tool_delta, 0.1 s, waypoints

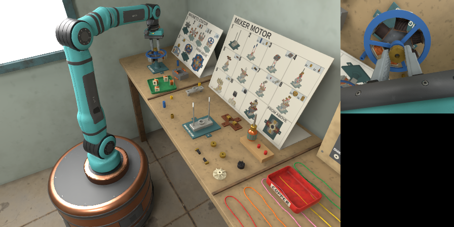R -137 662 1481, 0 100 0, -98 0 19, 27. Camera 802, -4 63 78, 100 7 0

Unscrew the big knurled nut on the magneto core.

R500500502500500409473
